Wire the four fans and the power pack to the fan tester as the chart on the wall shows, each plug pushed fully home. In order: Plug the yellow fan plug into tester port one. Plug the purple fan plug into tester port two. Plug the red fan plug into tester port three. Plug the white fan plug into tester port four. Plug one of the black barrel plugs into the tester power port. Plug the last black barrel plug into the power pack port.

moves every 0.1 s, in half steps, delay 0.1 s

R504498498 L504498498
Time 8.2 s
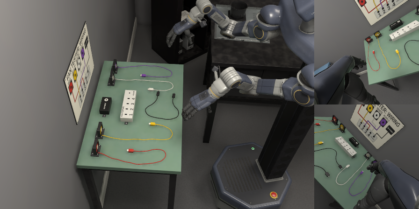C549 R527775597500600500402500482096t515488623i521606624m504606625r487607622l472604602e600777633 L542779480500600500598500518096t515512623i521394624m504394625r487393622l472396602e609778522

B503500498
B511500493
B522500486
B532500479
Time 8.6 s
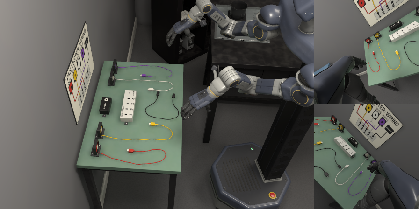C549 R527775598500600500401500483096t515488623i521606624m504606625r487607622l472604602e599777633 L539779481500600500599500517096t515512623i521394624m504394625r487393622l472396602e607778522

B540500473
B546499469
L499502498 B550499467
B551499466
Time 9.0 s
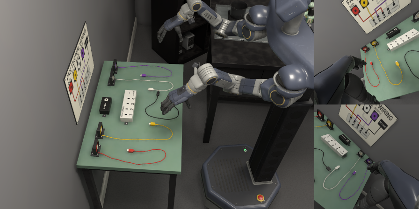C549 R513775606500600500400500492096t515488623i521606624m504606625r487607622l472604602e591777635 L516779488500600500600500508096t515512623i521394624m504394625r487393622l472396602e590778523

B550499466
B547499469
B541500473
B533500477
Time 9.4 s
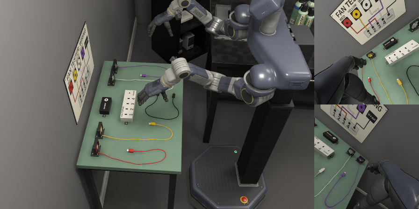C549 R500775618500600500400500502096t515488623i521606624m504606625r487607622l472604602e580777638 L491780500500600500600500498096t515512623i521394624m504394625r487393622l472396602e568778527

L507496497 B524500483
B514500491
hold
hold
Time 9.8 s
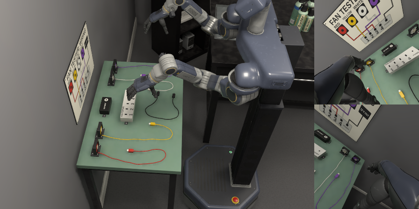C549 R495776623501600500400501506096t515488623i521606624m504606625r487607622l472604602e575777640 L481780506500600500600500494096t515512623i521394624m504394625r487393622l472396602e557778530

hold
hold
hold
hold
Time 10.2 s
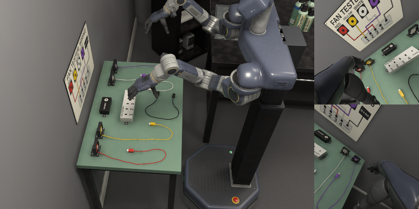C549 R496775622500600500400500506096t515488623i521606624m504606625r487607622l472604602e575777640 L482779505500600500600500494096t515512623i521394624m504394625r487393622l472396602e557778530

hold
hold
hold
Ri499500500m500496500
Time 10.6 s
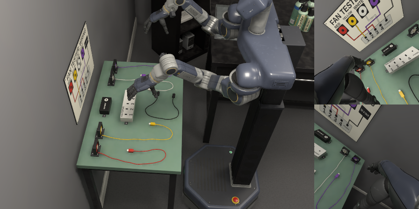C549 R496775623500600500400500506096t515488623i521606624m504606625r487607622l472604602e575777640 L482779505500600500600500494096t515512623i521394624m504394625r487393622l472396602e556778530

Ri497500500m500476497r500484501l500495502
Ri496500500m501449480r500456492l502471507
Ri495500500m502445456r502438465l506442491 L501500497
Rm502466457r503453448l507442463
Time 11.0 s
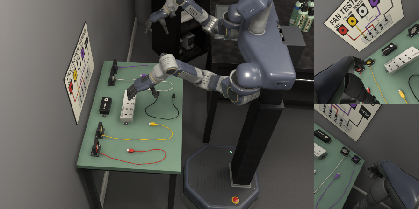C549 R496775623500600500400500506083t515488623i518605624m505566614r487574619l473585608e575777640 L481779505500600500600500494096t515512623i521394624m504394625r487393622l472396602e556778530

Rm501488474r502479458l505468455
Rm501497492l501493470
Rm500499495l500500490
Rr500500498l501500498
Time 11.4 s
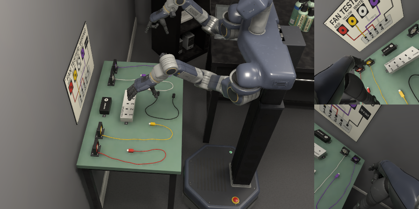C549 R496775623500600500400500506072t515488623i515605624m506543577r490540570l479539564e575777640 L481779505500600500600500494096t515512623i521394624m504394625r487393622l472396602e556778530

Rr500500498l501500498
Rm500500499r500500498
Rr500500498l500500498
Rl500500498
hold
Rr500501499
Rt500502501i500494502l500500499
R501504482501494502500t500510502i500484502 L501498480500496500500
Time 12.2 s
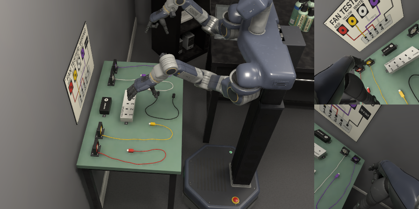C549 R496775623500600500400500506072t515488623i515605624m506544575r490540567l479539560e575777640 L481779505500600500600500494096t515512623i521394624m504394625r487393622l472396602e556778530

R501510461503486503500t500512501i500484501 L496498458500490500500
R504518436506476504500t500513501i500489500 L493500431500482500500
R504524416507470506500i500491499 L491500411500476500500
R503526408507466506500i500488500 L491500400500474500500e457490481
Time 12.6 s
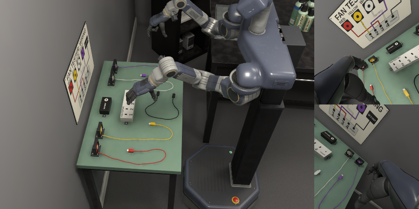C549 R496778615498600502400499495052t515499626i515588625m506544575r490540566l479539560e574780638 L480779497500600500600500502096t515512623i521394624m504394625r487393622l472396602e553778528

R503528408507466506500t500503498i500488500e492520482 L493500399500472500500
R505528407507466506500t500507499i500488500e490518482 L497498399500472500500
R506528409508464508500t500510500i500495500e490520480 L500498400501474502500
R504528410508464508500t500511500i500495500e487520479 L504500401498474501500
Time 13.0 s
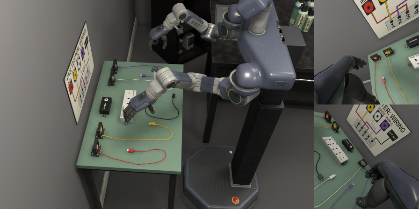C549 R496785593492599507406495466035t515508624i515573625m506543574r490540566l479539560e572786632 L478779473501600500597499525096t515512623i521394624m504394625r487393622l472396602e540775521

R504530410505466507500t500511500i500496500e485516478 L511500400498472501500
R503530408505466507500t500510500 L515498401500472500500
R504530410507466506500t500501500i500496500 L520498403500474500500
R506532409507466506500t500505499i500492499m500500498r500500498l500500498 L527500404500474500500
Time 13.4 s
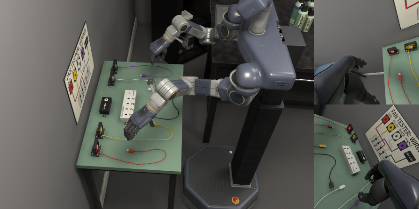C549 R496791575485599509417492445022t515520625i515569625m506543574r490540566l479539560e569789629 L480779453500600500591499542096t515512623i521394624m504394625r487393622l472396602e533774515

R504532412508466508500t500504500i499500500m500501500r500499500l501500500 L532500405498474501500
R504532412508464508500t500506499i500497499m500500499r500500499l501500500 L537500407498474501500e470492458
R504534412505464507500t500502500i500504500m500500501r500500501 L540500410500472500500e470486458
R503536414505466507500 L546498414500472500500
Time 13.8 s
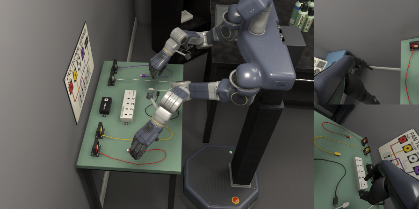C549 R496798555478597510435493424016t515524624i515566625m506544574r490540565l479539559e563790624 L487780432500600500580500560096t515512623i521394624m504394625r487393622l472396602e526772505

R503536414508466508500e460496477 L552498416500474500500
R503536414508466508500e458494476 L557500418498474501500
R504538416505466507500e460494471 L560500421498474501500
R505540418505466507500 L563498422500472500500
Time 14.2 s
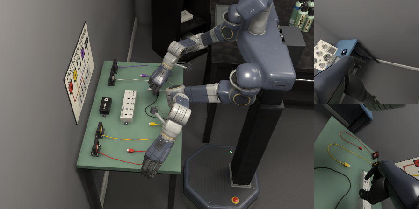C549 R497807536471595509458495410016t515525624i515568625m506544574r490540566l479539559e554790618 L498780414500600500566500575096t515512623i521394624m504394625r487393622l472396602e520770494

R504542420505466507500 L564498426500472500500
R503542429505468507500 L559500434499476498500
R504538442504472505500 L551500444499480498500
R503530460503480503500 L538498461498486501500
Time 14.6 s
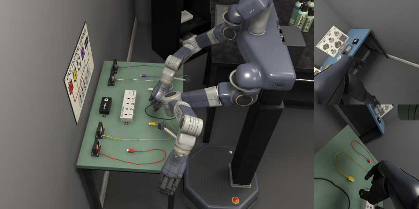C549 R497816518465594505482499402016t515525624i515568625m506544574r490540566l479539559e546789610 L511780397500600501550499587096t515512623i521394624m504394625r487393622l472396602e516768482

R503520475502488504500 L527498476498490501500
R502510488499494503500 L516498487500494500500
hold
hold
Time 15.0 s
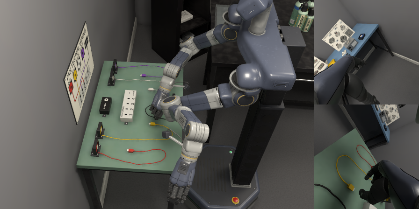C549 R497821511463593503493500400016t515525624i515568625m506544574r490540566l479539559e543788607 L517780390500600501542499591096t515512623i521394624m504394625r487393622l472396602e515768476

R503498501 L502498504
hold
hold
hold
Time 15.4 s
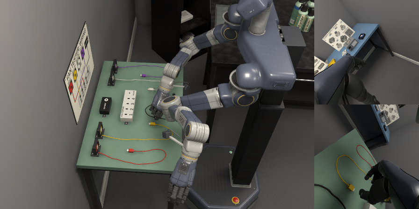C549 R497821511463593502493500400016t515525624i515568625m506544574r490540566l479539559e543788607 L517780390500600501542499591096t515512623i521394624m504394625r487393622l472396602e515768475

R503498503 L505496502
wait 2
R503498501
hold
R503504501502500504500 Le498496505
R499518503502500514500
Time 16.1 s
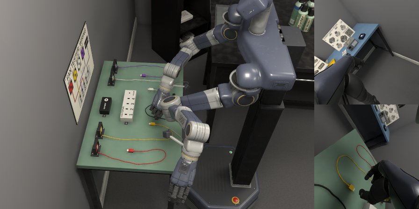C549 R497821511463593502493500400016t515525624i515568625m506544574r490540566l479539559e543788607 L517779390500600501542499591096t515512623i521394624m504394625r487393622l472396602e515767475

R497532503501500523500
R497540503501498530500
R497546503503498533500
R500548504502500536500
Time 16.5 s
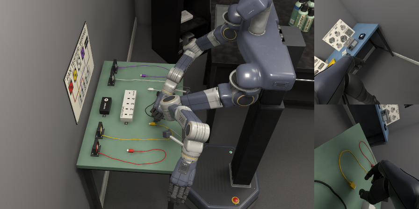C549 R496827512449586503494500400016t515525624i515568625m506544574r490540566l479539559e549793607 L517779390500600501542499591096t515512623i521394624m504394625r487393622l472396602e515767476

R501546502502500532500
R502540499502498521500
R501532502501498513500t500504500i500496500
R501522502
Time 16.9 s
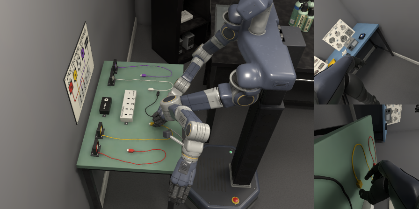C549 R495837512431573504494500400016t515525624i515568625m506544574r490540566l479539559e562801606 L517779390500600501542499591096t515512623i521394624m504394625r487393622l472396602e515767476

R503514501t500504500
Rt500504500i500496500
Ri500496500
Rt500504500
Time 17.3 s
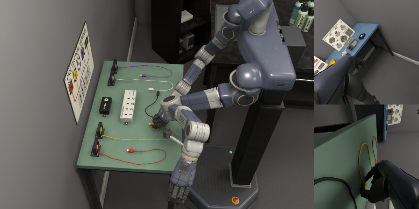C549 R494840512429571504495500400009t515530624i515565625m506544574r490540566l479539559e565802605 L517779390500600501542499591096t515512623i521394624m504394625r487393622l472396602e515767476

Rt500504500i500495500
Rt500504500i500495500
Rt501504500i501494500
Rt501503499i501495498
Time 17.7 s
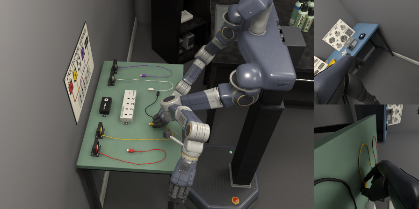C549 R495840512429571504495500400005t515533625i515562626m506544574r490540566l479539559e565802605 L517779390500600501542499591096t515512623i521394624m504394625r487393622l472396602e515767476

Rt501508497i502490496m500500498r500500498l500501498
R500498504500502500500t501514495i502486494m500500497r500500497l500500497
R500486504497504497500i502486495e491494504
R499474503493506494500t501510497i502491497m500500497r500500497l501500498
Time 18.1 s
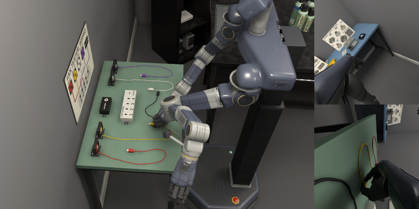C549 R494840512429571504494500400003t515534624i516560625m506544573r490540564l479539558e565803605 L517779390500600501542499591096t515512623i521394624m504394625r487393622l472396602e515767476

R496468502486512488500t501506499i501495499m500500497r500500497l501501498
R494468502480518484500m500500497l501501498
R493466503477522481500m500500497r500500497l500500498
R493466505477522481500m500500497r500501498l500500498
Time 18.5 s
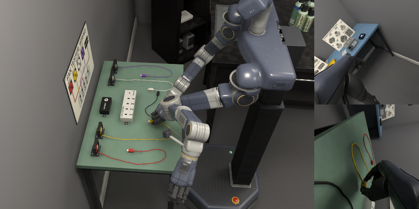C549 R493834512436577503485491402004t515533624i516560625m506544569r490540561l479540555e564802605 L517779390500600501542499591096t515512623i521394624m504394625r487393622l472396602e515767476

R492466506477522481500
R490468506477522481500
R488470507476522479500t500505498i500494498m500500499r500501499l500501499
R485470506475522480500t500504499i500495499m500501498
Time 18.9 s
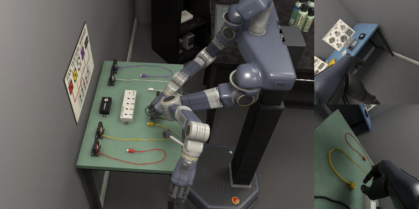C549 R492828513448586498466478409000t516538623i517555624m506544566r490541559l479540553e566804602 L517779390500600501542499591096t515512623i521394624m504394625r487393622l472396602e515767476

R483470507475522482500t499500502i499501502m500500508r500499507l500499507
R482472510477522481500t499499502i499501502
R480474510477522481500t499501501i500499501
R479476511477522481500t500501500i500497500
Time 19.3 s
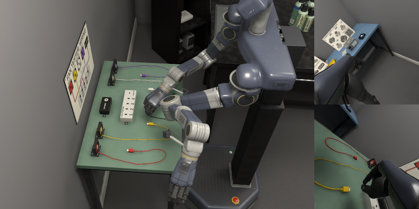C549 R488822514461592489447469421000t515539624i516555626m507543572r490540564l479539558e566805600 L517779390500600501542499591096t515512623i521394624m504394625r487393622l472396602e515767476

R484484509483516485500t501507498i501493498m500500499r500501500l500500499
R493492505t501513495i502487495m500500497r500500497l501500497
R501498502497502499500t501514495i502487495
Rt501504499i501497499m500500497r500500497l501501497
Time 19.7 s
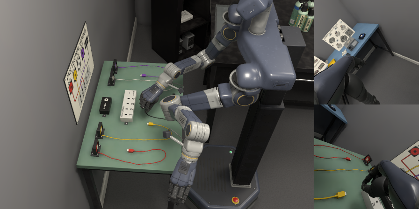C549 R485818515470594482435466432000t515542624i517551625m507544572r490540564l479539558e564805599 L517779390500600501542499591096t515512623i521394624m504394625r487393622l472396602e515767476

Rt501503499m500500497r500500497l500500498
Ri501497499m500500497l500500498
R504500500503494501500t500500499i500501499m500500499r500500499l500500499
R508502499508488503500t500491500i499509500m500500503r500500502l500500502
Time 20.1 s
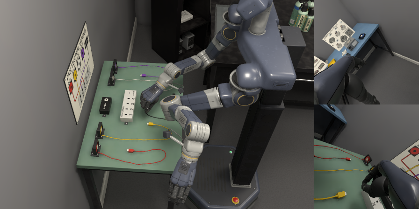C549 R485818515470594482435466432000t515541624i517552626m507544568r491540561l479539555e564804599 L517779390500600501542499591096t515512623i521394624m504394625r487393622l472396602e515767476

R512502497514482503500t500484500i498516500m500500506l500500504
R516504496519476505500t500485501i498515501
R519504494520472507500r500500502
R519504494519470505500l500500501
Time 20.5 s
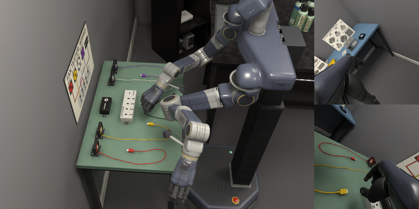C549 R487819514469594487446471421012t515528624i515566626m507544573r491540563l479539558e560802602 L517779390500600501542499591096t515512623i521394624m504394625r487393622l472396602e515767476

R519504494521470504500t500499500r500500502
R518504492522472506500r499500502
R518504492519472505500
R519504494519472505500
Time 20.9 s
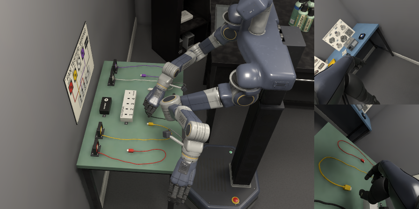C549 R490820513467594496466484407017t515525625i515569626m507544574r490540565l479539559e552796605 L517779391500600501542499591096t515512623i521394624m504394625r487393622l472396602e515767476

R517504495519474505500
R516504496515478505500
R512502497512484502500
R508500499507490501500
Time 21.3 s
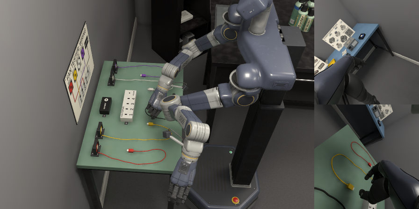C549 R494821512464593502486496401017t515525624i515569626m507544574r490540566l478539559e546791605 L517779390500600501542499591096t515512623i521394624m504394625r487393622l472396602e515767476

R506500500504494500500
hold
hold
R498512501500500511500e509506505
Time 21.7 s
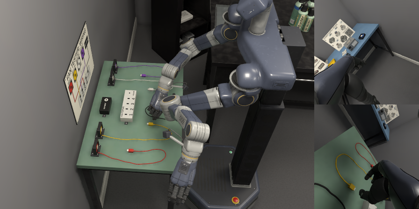C549 R495822512463593504491500400017t515525624i515569626m507544574r490540566l478539559e544790605 L517779390500600501542499591096t515512623i521394624m504394625r487393622l472396602e515767476

R496528502501500523500e524516505
R496538502501500530500
R497544503502500532500
R499548503503500533500
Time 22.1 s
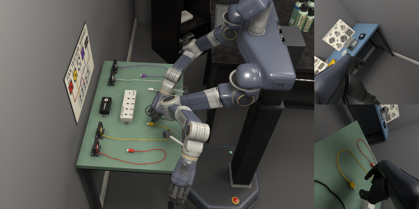C549 R493827512450587504491500400017t515525624i515569626m507544574r490540566l478539559e549793606 L517779390500600501542499591096t515512623i521394624m504394625r487393622l472396602e515767476

R500546500503500533500
R502540499502498525500
R503534501501498517500t500505500i500494500
R501526502i500493500
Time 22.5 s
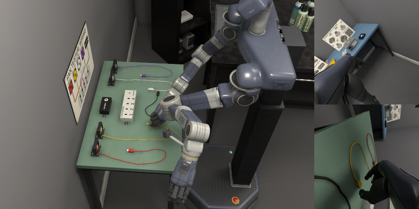C549 R492837512432573506492500400017t515525624i515569626m507544574r490540566l478539559e561801604 L517779390500600501542499591096t515512623i521394624m504394625r487393622l472396602e515767476

R501516502t500505500i500493500
R501506502t500505500i501493500
Ri501493500
Rt500505500i501492499
